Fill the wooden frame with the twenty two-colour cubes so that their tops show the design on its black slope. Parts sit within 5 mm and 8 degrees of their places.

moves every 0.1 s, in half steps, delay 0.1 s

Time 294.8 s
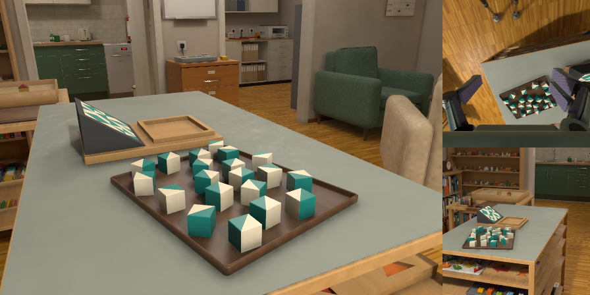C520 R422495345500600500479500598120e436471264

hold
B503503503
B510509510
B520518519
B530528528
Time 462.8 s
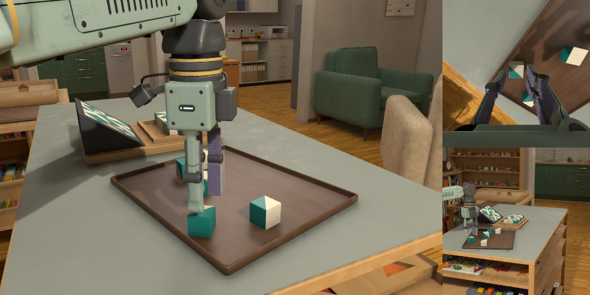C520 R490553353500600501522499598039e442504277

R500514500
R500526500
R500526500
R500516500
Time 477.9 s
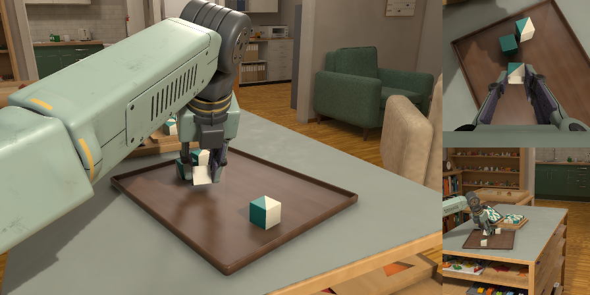C520 R489558383489587549598500522031e448528280

hold
hold
hold
hold
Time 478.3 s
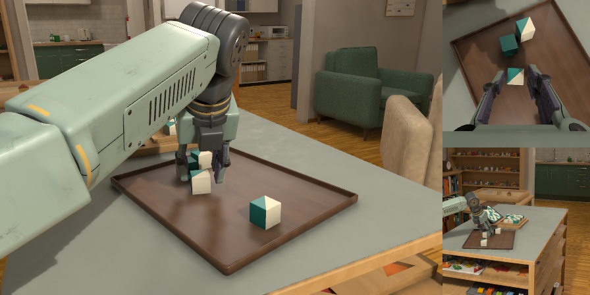C520 R489558384489586549598500522044e448528280

R502492499488500498500
R502486499476500495500
R501482502466500493500
R498484501464500492500
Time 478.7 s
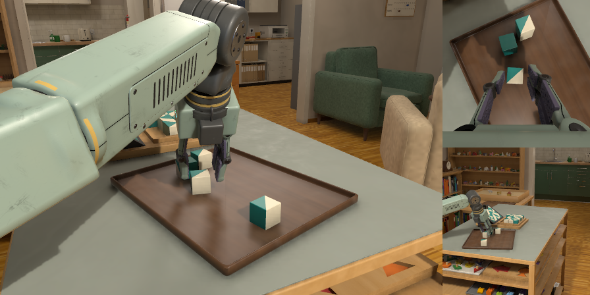C520 R489556383491591540598500522044e452519284

R498484501464500492500
R500486500464500492496
R501490502466500491500
R501494502471500493500
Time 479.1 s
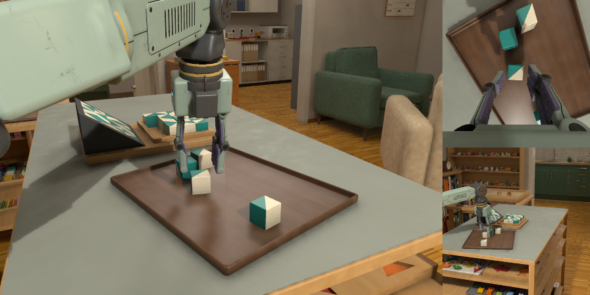C520 R489553384496599515598500522041e457505293

R500498500478500494500
R500500500486500497500
R500500500493500499500
hold
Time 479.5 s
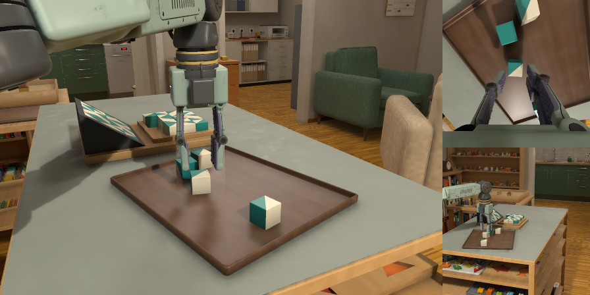C520 R489553384500600501598500522040e460499298

hold
R496514506500506500500
R493528509500510500500
R495528509
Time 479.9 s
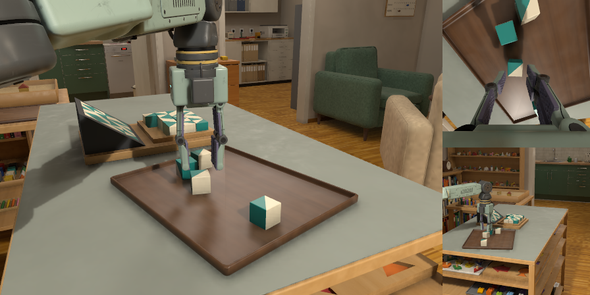C520 R488554384500600501598500519040e460500299

R499516503
R500506500
hold
hold
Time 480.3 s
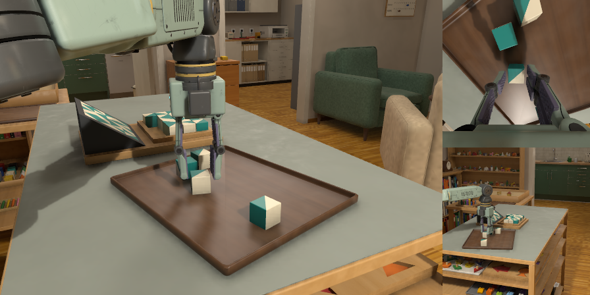C520 R488557385500600501598500517040e461501299

R500500500500500500489
hold
hold
hold
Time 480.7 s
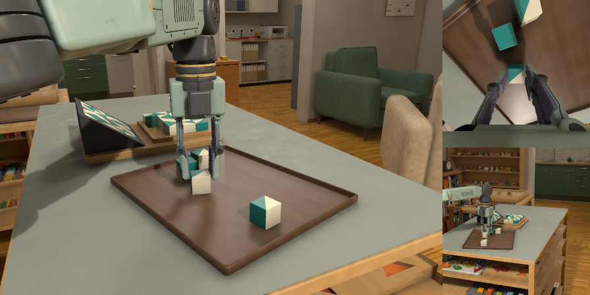C520 R488558385500600501598500517032e461501299

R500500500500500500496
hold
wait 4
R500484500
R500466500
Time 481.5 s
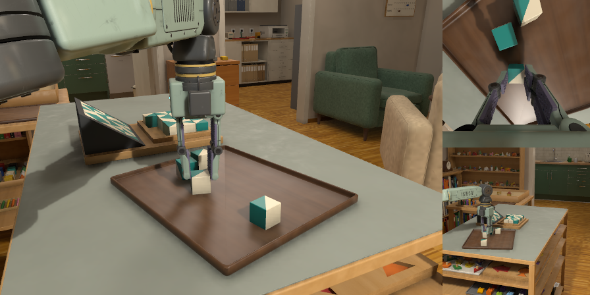C520 R488557385500600501598500517031e461501299

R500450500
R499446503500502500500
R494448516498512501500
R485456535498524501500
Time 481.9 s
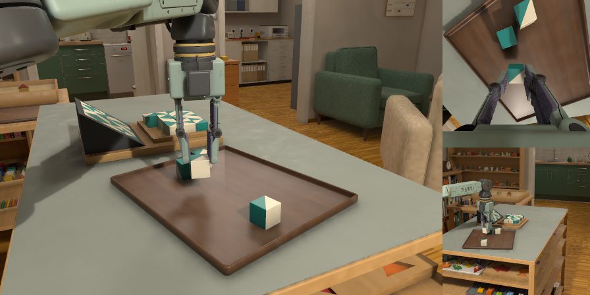C520 R488546386500600501599500514032e460495300

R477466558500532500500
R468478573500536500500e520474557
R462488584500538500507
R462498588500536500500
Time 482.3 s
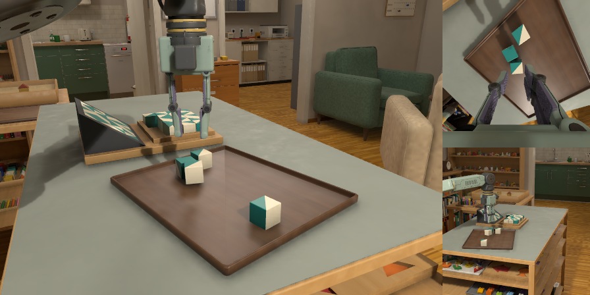C520 R483541398500600500600500493028e464489312

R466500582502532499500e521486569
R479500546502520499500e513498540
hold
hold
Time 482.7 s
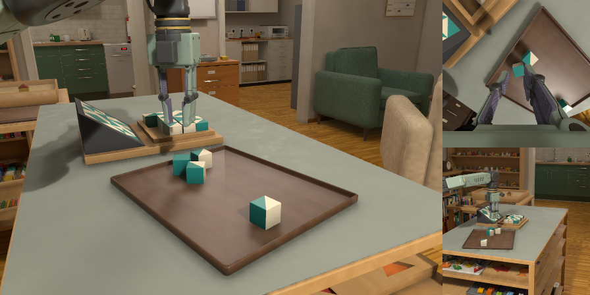C520 R477541411500600500597500474029e466487321

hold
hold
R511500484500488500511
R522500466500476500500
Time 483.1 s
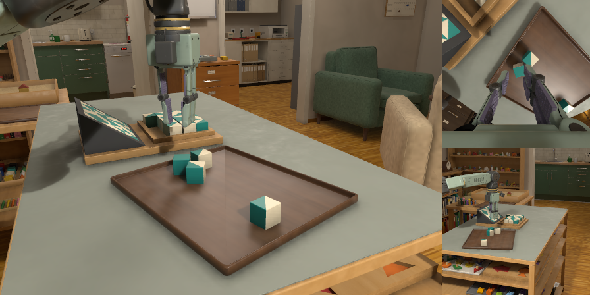C520 R477541410500600500597500477030e466488320

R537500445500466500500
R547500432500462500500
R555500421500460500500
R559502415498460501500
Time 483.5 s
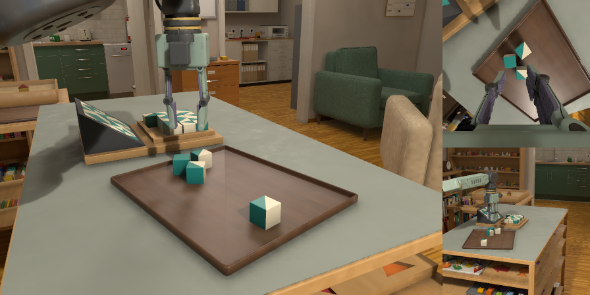C520 R485541399500600501600500499040e464493310

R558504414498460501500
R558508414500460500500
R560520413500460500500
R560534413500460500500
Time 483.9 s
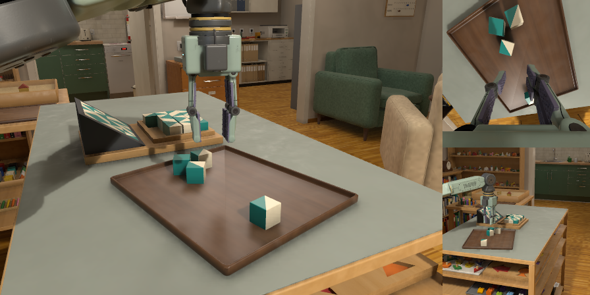C520 R497542381499600501596500527040e460499299

R556540419499460498500e476512460
R551538426499460498500e474498465
R540530437497462499500e483504477
R533524451500468500500
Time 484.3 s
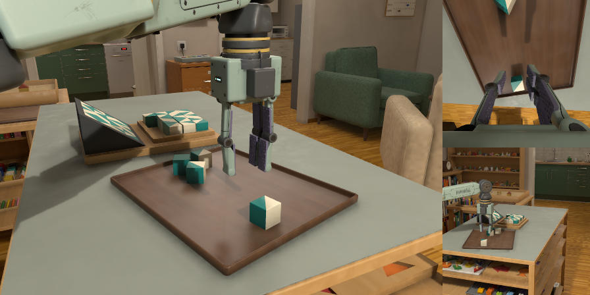C520 R509550363499600500583500555040e456502292

R524516465500476500500
R515510478499484498500
R507504491
hold
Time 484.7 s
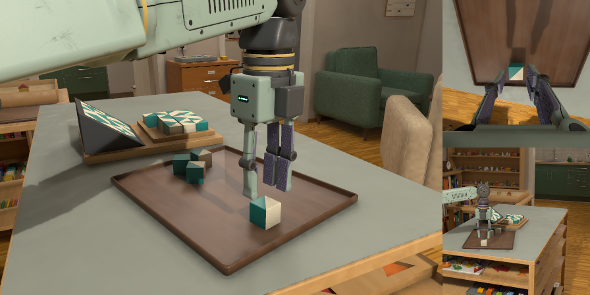C520 R513553358500600500576500565040e455504290

R500500500500500500500
hold
R500502500
R500514500
R500526500
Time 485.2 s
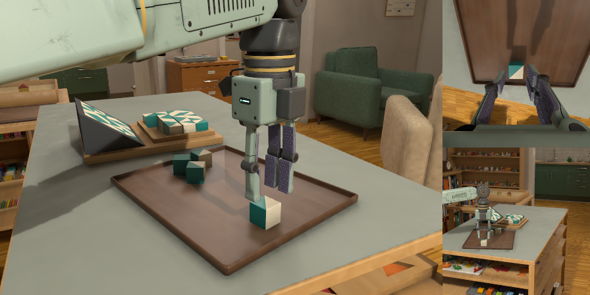C520 R513555358500600500576500566040e455505290

R500526500
R501516502
hold
R500502500
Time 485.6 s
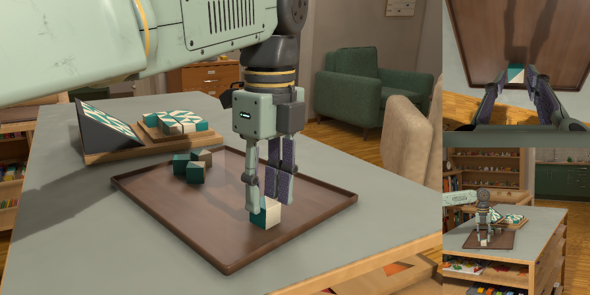C520 R513558358500600500576500566040e455506289

R500500500500500500489
hold
hold
hold
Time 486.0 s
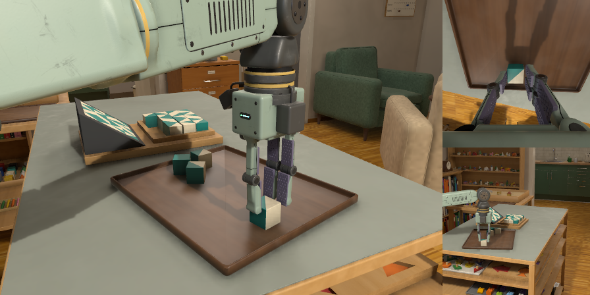C520 R513558358500600500576500566032e455506289

R500500500500500500496
hold
hold
R500484500
R500466500
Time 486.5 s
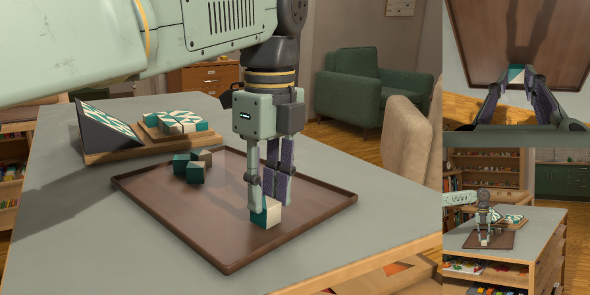C520 R513557358500600500576500566031e455506289

R500450500
R497446503500502500500
R491450515500512500500
R483454531500524500500
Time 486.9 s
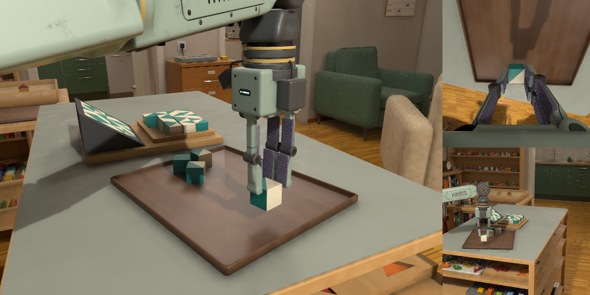C520 R513548359500600500576500565031e455501291

R472466551498532501500
R463476566500536500500
R457488577500538500500
R453496582501538502500
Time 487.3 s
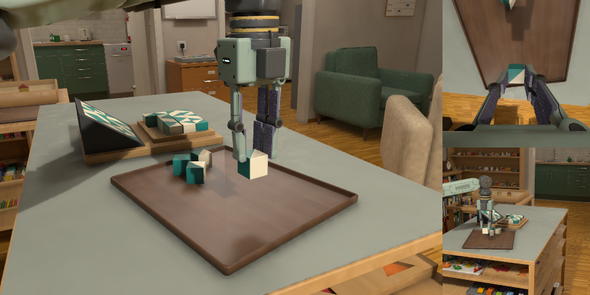C520 R505541372500600500591500543031e457495297

R454500585501538502500
R455502583502536499500
R455500583500538500500
R452500584500538500500
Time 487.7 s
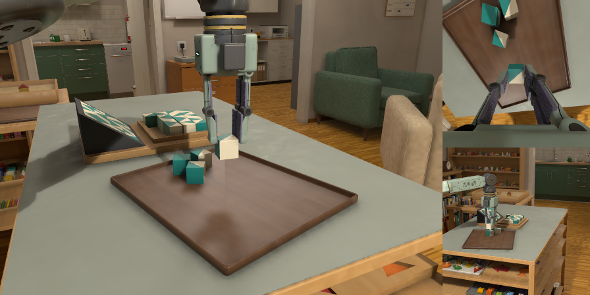C520 R496541389500600500599500517031e462490306

R455500583500538500500
R453500583502538499500
R453500583502538499500e526506561
R453500583502538499500e528514564
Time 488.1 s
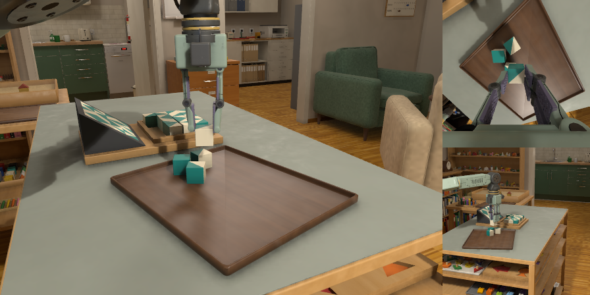C520 R488541404500600499600500494031e466487319

R453500583501538502500
R455498583501538502500
R455498583502538499500e517508573
R454500585502538499500e516514578
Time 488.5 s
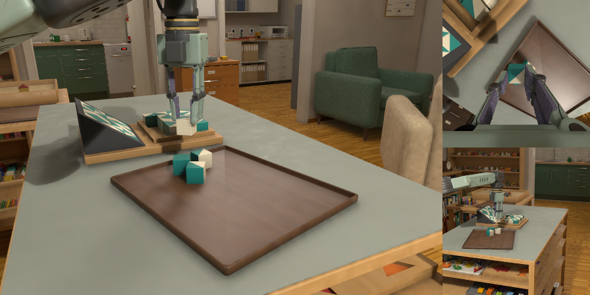C520 R477541423500600500593500464031e469488334

R455502583500536500500
R455500583500538500500
R453498583502538499500e500504581
R453498583502538499500e502518584
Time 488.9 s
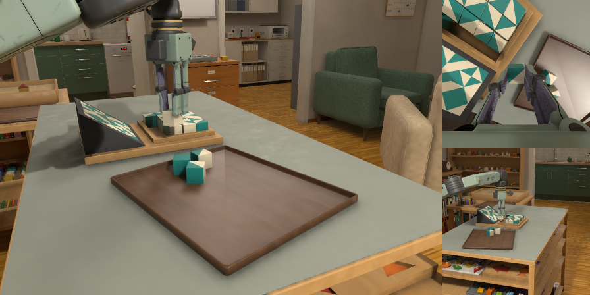C520 R469541438500600500582500443031e470488351

R455500583502538499500
R455500583500538500500
R456500580500538500500
R461500571502536499500
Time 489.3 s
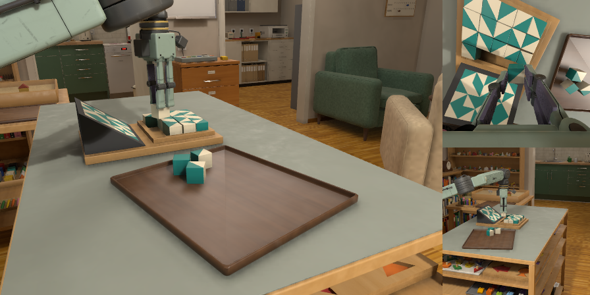C520 R459541456499600499564500423031e468488368

R467504560502534499500
R472508547502530499500
R481510532502522499500
R489508520502514499500
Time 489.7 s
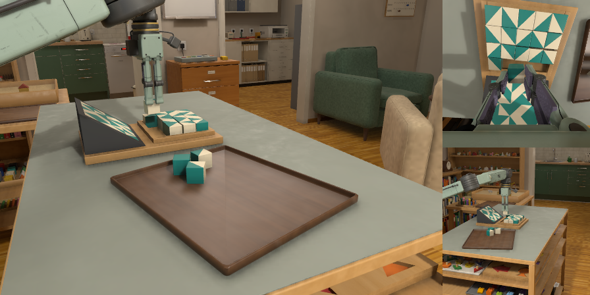C520 R453542467500600500545500411031e464487378

R496508511501508502500
R497508503
R500508500500500500500
R499506498
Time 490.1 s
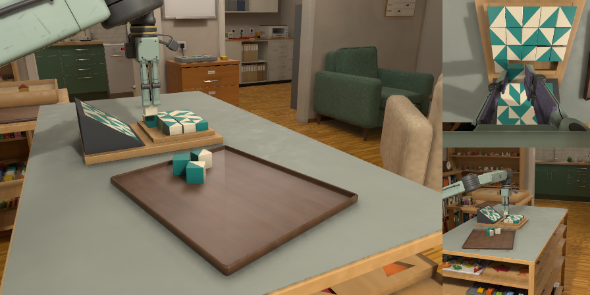C520 R452544469499600500540501408031e464488379

hold
R502502499
hold
hold
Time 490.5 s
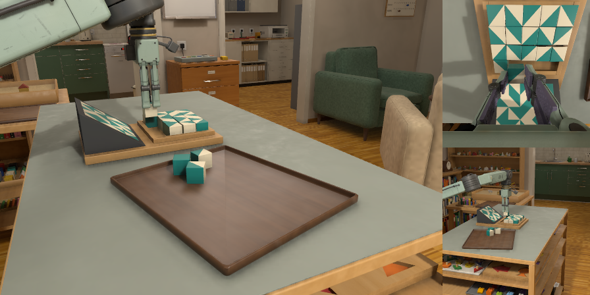C520 R452545469500600500541500409031e464488379

R500510500
R498522501
R501528506
R506524513
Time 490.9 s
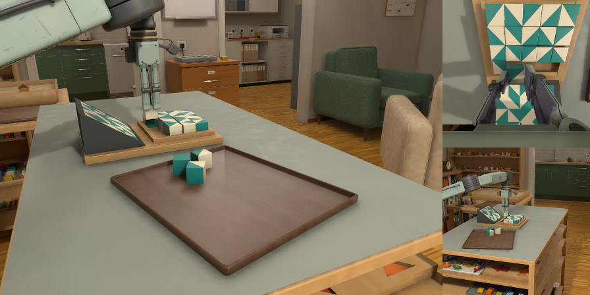C520 R452548469500600500540500409031e464490380

R505520511
R502518504
R500514500
R500508500500500500510
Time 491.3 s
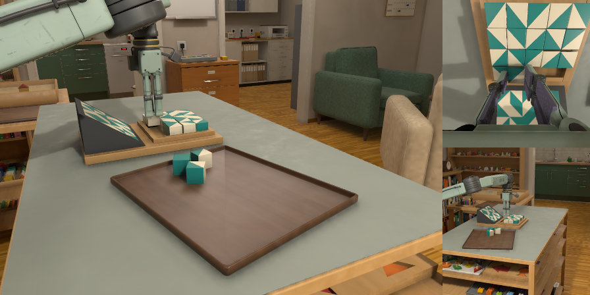C520 R452552471500600500541500409031e465492381

R500502500500500500508
R500500500
hold
hold
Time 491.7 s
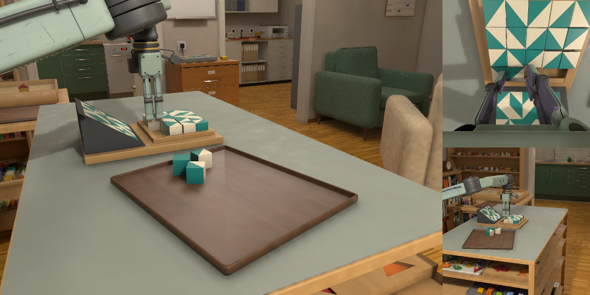C520 R452552471500600500541500409039e465492381

hold
R500484500
R501470497500498500500
R507468482500488500500
R517480460500478500500
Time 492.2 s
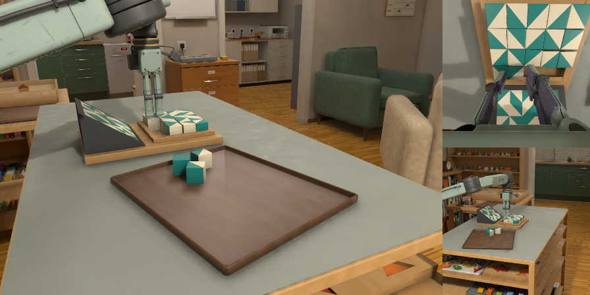C520 R453548470500600501542501409039e465490380

R530488434500468500500
R538492416500462500500
R545494402498460501500
R546498395498462501500
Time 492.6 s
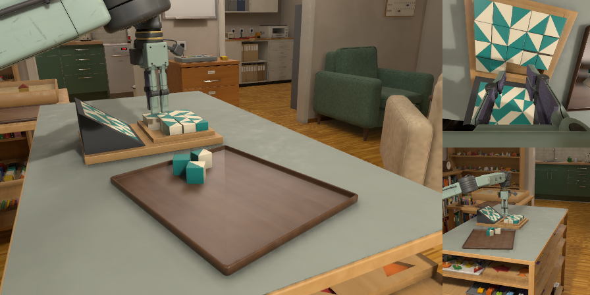C520 R459546456500600501562501421039e469489363

R547500392498462501500
R547502392498462501500e513520394
R548502394498462501500
R549500396498462501500
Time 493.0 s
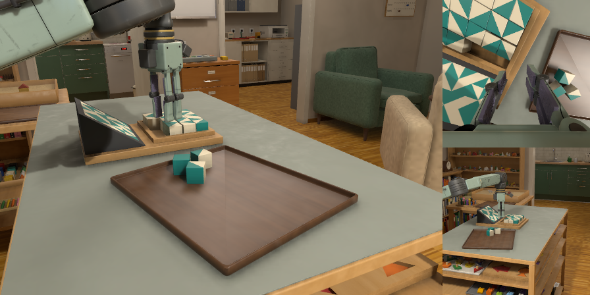C520 R469546434500600501581500441039e472493341

R548500394498462501500
R546502395498462501500
R544516400500460500500
R541528408498462501500
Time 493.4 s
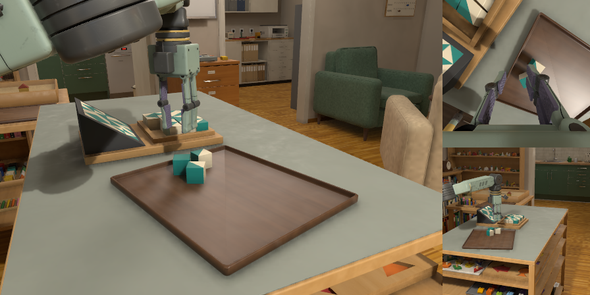C520 R479547410500600501595500468039e470497321

R535532424498464501500
R528526440498468501500
R517518460500478500500
R510512474499486498500
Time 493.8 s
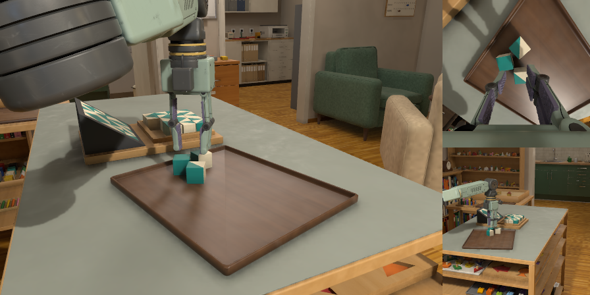C520 R485552397499600501599501490039e467503309

R505506487499492498500
hold
hold
hold
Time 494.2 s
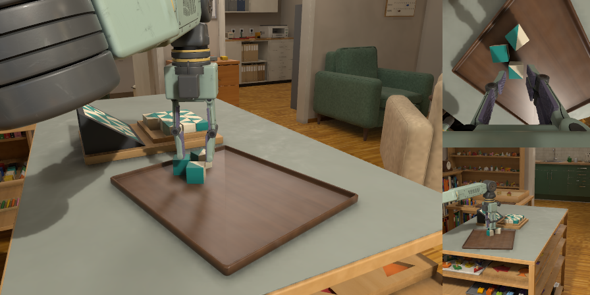C520 R486553395500600500600500493039e466504308

R501514502
R500526500500498500500
R500526500
R500516500
hold
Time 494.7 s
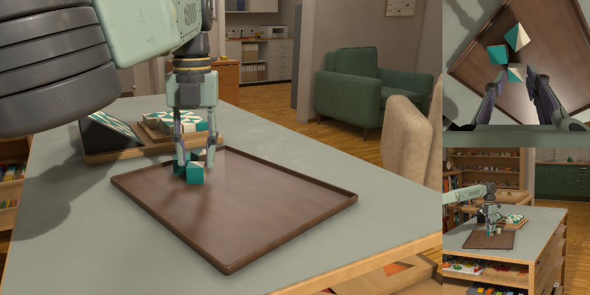C520 R486557396500600500600500494039e467506308

R500502500
R500500500500500500490
hold
hold
